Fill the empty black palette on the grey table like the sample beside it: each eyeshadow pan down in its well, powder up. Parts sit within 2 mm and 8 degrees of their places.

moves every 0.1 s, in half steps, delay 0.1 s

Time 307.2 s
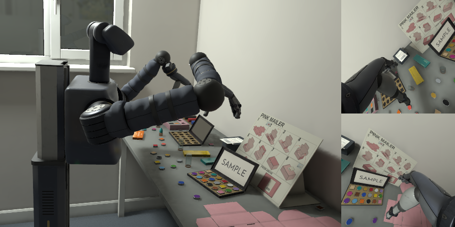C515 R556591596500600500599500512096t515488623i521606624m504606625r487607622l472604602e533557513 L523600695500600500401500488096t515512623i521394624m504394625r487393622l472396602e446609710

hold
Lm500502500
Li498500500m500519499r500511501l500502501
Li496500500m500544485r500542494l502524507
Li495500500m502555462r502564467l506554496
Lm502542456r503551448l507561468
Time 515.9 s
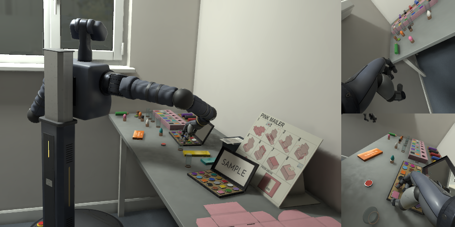C515 R530661731460591491474498597020t515522625i515571626m506544574r490540566l478539559e522590650 L383651832501600505418503444022t516479606i517428608m506457574r491460566l479461559e316654779

hold
hold
hold
R500488500t500507500i500494500
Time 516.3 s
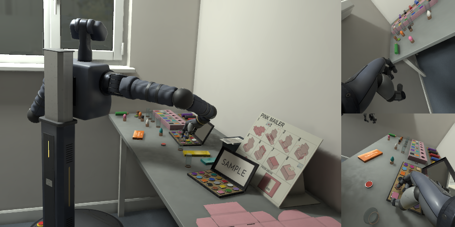C515 R531660731460591491474498597020t515522625i515571626m506544574r490540566l478539559e521590650 L383650832501600505418503444022t516479606i517428608m506457574r491460566l479461559e316654779

R502478501500498500500
R508472507503490497500i500494500
R514476515504484493500t500506500i500494500
R519488521505478488500i500494500
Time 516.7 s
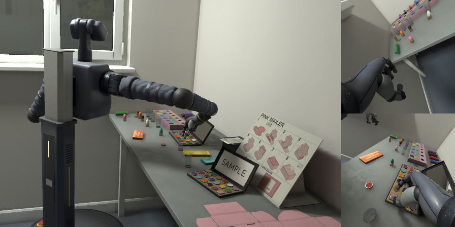C515 R532655732462592490470498595010t515529625i515565626m506544574r490540566l478539559e521589650 L383650832501600505418503444022t516479606i517428608m506457574r491460566l479461559e316654779

R522498524505474485500t500505500i500494500
R523500525507472482500t500506500i501493500e517498536
R522496524510472482500t500504499i501496499
R519494521510472482500t501512496i502488496m500500498r500500498l501500499
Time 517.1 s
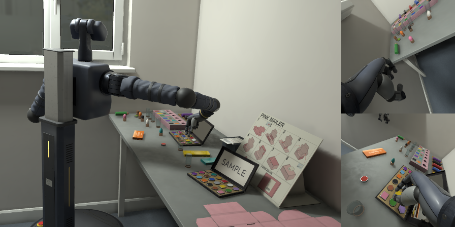C515 R537655737475596489452498588000t515536625i516558626m506544574r490540566l478539559e525590657 L383650832501600505418503444022t516479606i517428608m506457574r491460566l479461559e316654779

R517498517512474484500t500502500i500499500m500500501r499500500l501500500
R517500517512474484500m500500501
R517502517513474485500m500500501r500500501
R517498520513472485500
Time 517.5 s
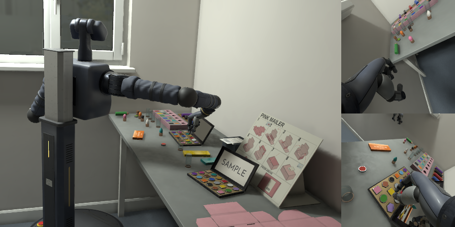C515 R541654741489599493435498576000t515539624i516555626m506544574r490540566l479539559e527590662 L383650832501600505418503444022t516479606i517428608m506457574r491460566l479461559e316654778

R518496518513472488500
R515508516509478492500
R512526510505486494500
R506528505503492497500
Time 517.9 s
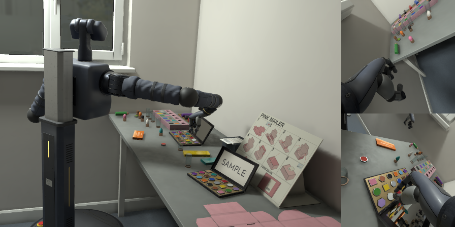C515 R545655745497600500423498563000t515538625i516556626m506544574r490540566l479539559e528591667 L383651832501600505418503444022t516479606i517428608m506457574r491460566l479461559e316654778

R502520501
R500510500
hold
hold
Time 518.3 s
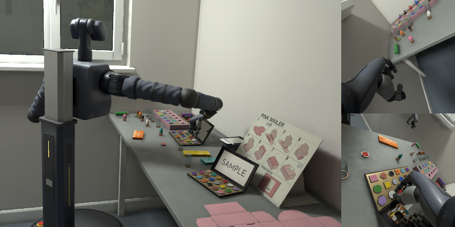C515 R546659746498600501421498561000t515538625i516556626m506544574r490540566l479539559e529593669 L383651832501600505418503444022t516479606i517428608m506457574r491460566l479461559e316654778

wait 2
R494506498
R490512494
R492514493
R497512497
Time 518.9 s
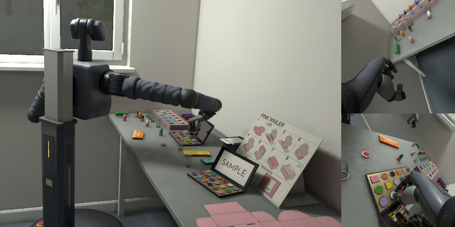C515 R544661745498600501421498561000t515538625i516556626m506544574r490540566l479539559e528593668 L383651832501600505418503444022t516479606i517428608m506457574r491460566l479461559e316654778

R500510500
R502508501
R502504501
R504502501
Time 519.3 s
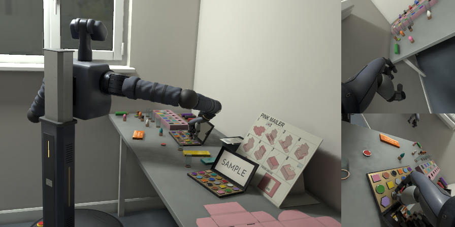C515 R545663745498600501421498561000t515538625i516556626m506544574r490540566l479539559e528593668 L383650832501600505418503444022t516479606i517428608m506457574r491460566l479461559e316654778

hold
R504502501
R504500501
R506500502t499499500
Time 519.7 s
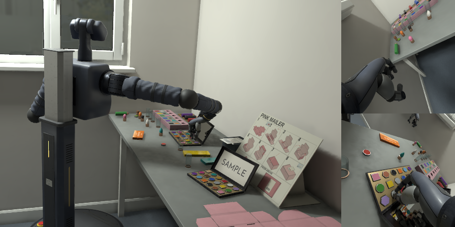C515 R545663745498600501421498561000t516539625i516556626m506544574r490540566l479539559e528594669 L383650832501600505418503444022t516479606i517428608m506457574r491460566l479461559e316654778

R506500502
R504500501
R503496500
R501490498
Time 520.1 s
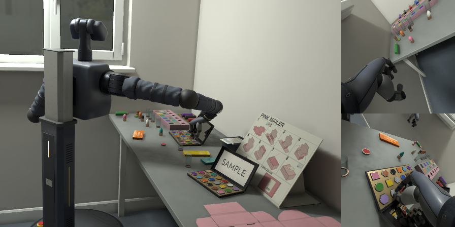C515 R546663745498600501421498561000t515538625i516556626m506544574r490540566l479539559e529594669 L383651832501600505418503444022t516479606i517428608m506457574r491460566l479461559e316654778

R500482500
R500478500e501488498
R500484500
hold
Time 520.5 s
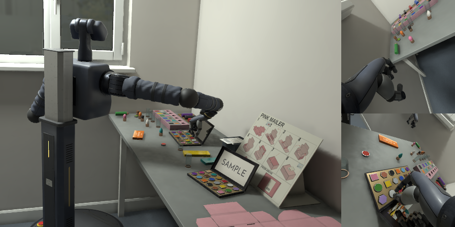C515 R547659745498600501421498561000t515538625i516556626m506544574r490540566l479539559e529592669 L383651832501600505418503444022t516479606i517428608m506457574r491460566l479461559e316654778

hold
hold
R500488500t500492500i499508500
R498474499500502500500t500484500i499516500
R497462495500510500500t500485500
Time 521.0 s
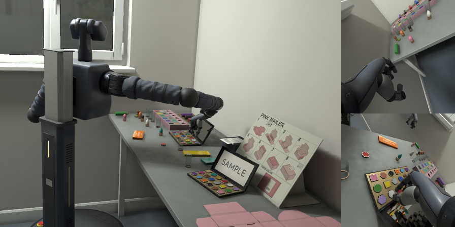C515 R547657745498600501421498562002t515535625i516559626m506544574r490540566l479539559e529592669 L383650832501600505418503444022t516479606i517428608m506457574r491460566l479461559e316654778

R493458486500518500500
R490468475500526500500
R486480467500534500500
R481480460500538500500
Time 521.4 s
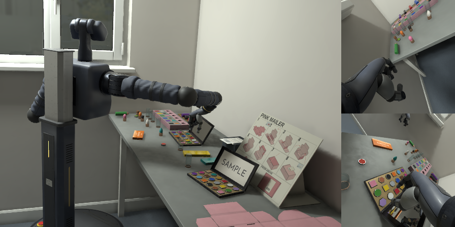C515 R545650742499600501432498573020t515522625i515571626m506544574r490540566l479539559e526589661 L383651832501600505418503444022t516479606i517428608m506457574r491460566l479461559e316654778

R477474456500538500500
R474466451500538500500
R472460447500540500500
R470460443502538501500
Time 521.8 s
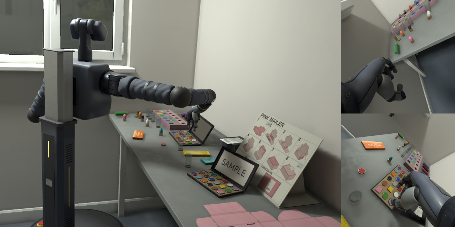C515 R540644732499600501455499589021t515522625i515572626m506544574r490540566l479539559e518587645 L383651832501600505418503444022t516479606i517428608m506457574r491460566l479461559e316654778

R470462443502538501500e436494421
R472466444500538500500e434498430
R473472445500538500500e431500436
R475472449500538500500e430494443
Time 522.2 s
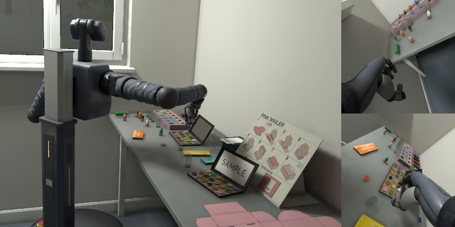C515 R533636720500600502482498598021t515522625i515572626m506544574r490540566l479539559e505585628 L383650832501600505418503444022t516479606i517428608m506457574r491460566l479461559e316654779

R478470452499538502500
R478464455499538502500
R478462458500538500500
R483472464500532500500
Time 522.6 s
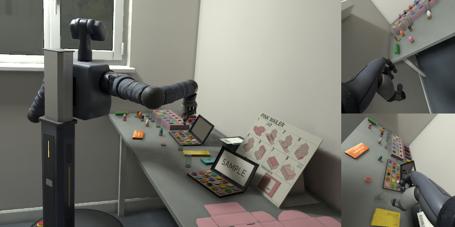C515 R528629710501600502511498599021t515522625i515572626m506544574r490540566l479539559e490583617 L383651832501600505418503444022t516479606i517428608m506457574r491460566l479461559e316654779

R488486474500524500500
R495504485499514502500
R498516493499506502500
R498514499
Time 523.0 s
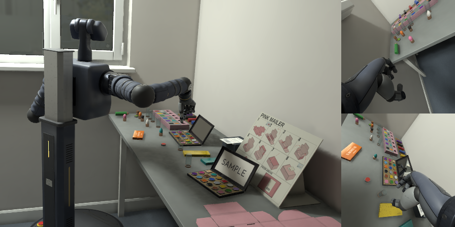C515 R526627705501600502526498596021t515522625i515572626m506544574r490540566l479539559e480582613 L383650832501600505418503444022t516479606i517428608m506457574r491460566l479461559e316654779

hold
R498500499500500500500
hold
R500500500
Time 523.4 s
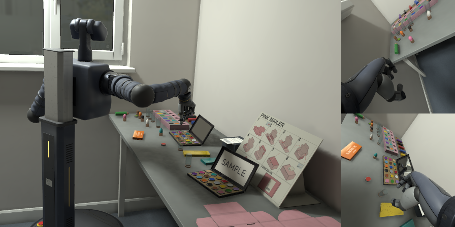C515 R526629704500600502527498596021t515522625i515572626m506544574r490540566l479539559e480581613 L383650832501600505418503444022t516479606i517428608m506457574r491460566l479461559e316654779

hold
hold
hold
hold
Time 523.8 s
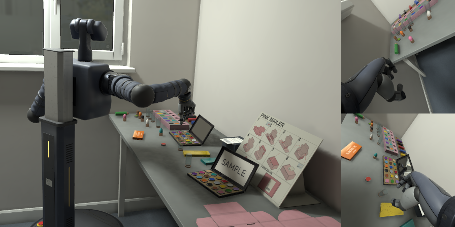C515 R526629705500600502527498596021t515522625i515572626m506544574r490540566l479539559e480581612 L383650832501600505418503444022t516479606i517428608m506457574r491460566l479461559e316654778

hold
hold
hold
hold
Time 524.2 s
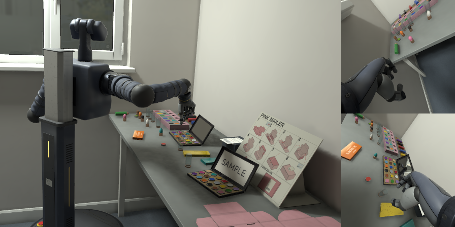C515 R526629704500600502527498596021t515522625i515572626m506544574r490540566l479539559e480581613 L383650832501600505418503444022t516479606i517428608m506457574r491460566l479461559e316654778

done
